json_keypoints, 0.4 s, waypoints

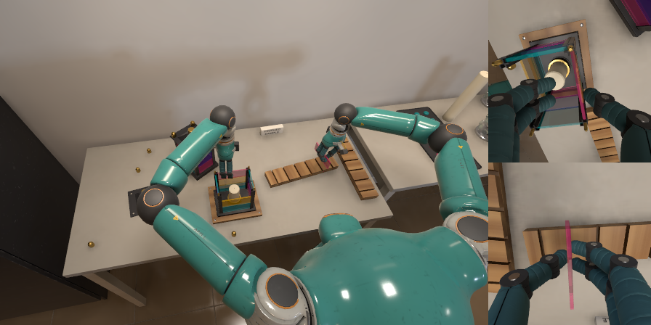R 503 -195 104, 0 1 -100, -5 100 1, 0, tips 0 -9 145, 12 8 146, -12 7 147. L 491 216 185, -6 -4 -100, 94 -33 -5, 32, tips 0 25 145, 12 -24 146, -12 -24 146. Base. Camera -37 334 953, 56 -19 -80, -28 -96 3
{"right": {"points": [502.9, -195.2, 224.2, 503.3, -204.5, 104.1, 502.3, -184.5, 104.2], "thumb": [0.0, -8.8, 145.2], "index": [11.5, 7.6, 146.0], "middle": [-11.5, 7.3, 146.7]}, "left": {"points": [498.2, 220.1, 304.4, 515.3, 207.1, 183.6, 466.5, 224.2, 185.9], "thumb": [0.0, 24.8, 144.8], "index": [11.5, -24.0, 146.1], "middle": [-11.5, -24.0, 146.3]}, "base": [0.0, 0.0, 0.000]}

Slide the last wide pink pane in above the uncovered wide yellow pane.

{"right": {"points": [503.0, -195.0, 249.2, 503.0, -204.2, 129.2, 502.0, -184.3, 129.3], "thumb": [0.0, 19.3, 126.5], "index": [11.5, -13.2, 134.3], "middle": [-11.5, -16.4, 133.8]}, "left": {"points": [483.8, 213.2, 323.3, 500.5, 195.6, 202.8, 456.9, 226.8, 204.1], "thumb": [0.0, 25.3, 144.8], "index": [11.5, -24.9, 146.0], "middle": [-11.5, -24.9, 146.3]}, "base": [0.0, 0.1, 0.000]}
